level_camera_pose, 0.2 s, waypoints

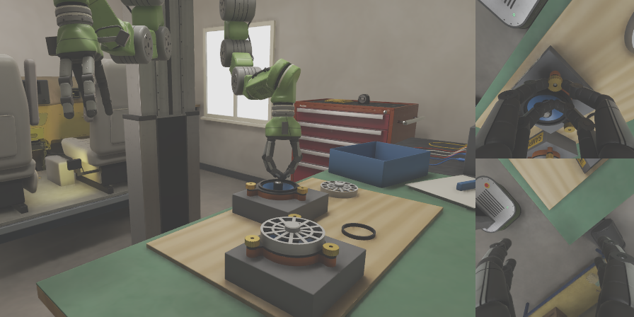R -272 67 657, 13 99 -9, 17 -11 -98, 126, tips 18 -74 147, 18 74 147, -18 74 147, -18 -74 147. L 120 255 899, 0 99 -17, 100 0 0, 16, tips 18 16 145, 18 -16 146, -18 -5 145, -18 4 145. Base. Camera 351, 0 23 97, 100 -1 0
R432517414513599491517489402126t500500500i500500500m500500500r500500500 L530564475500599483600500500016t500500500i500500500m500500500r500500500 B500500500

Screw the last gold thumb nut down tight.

L528563475493599485590500457001t500461474i500553455m500547452r500450450
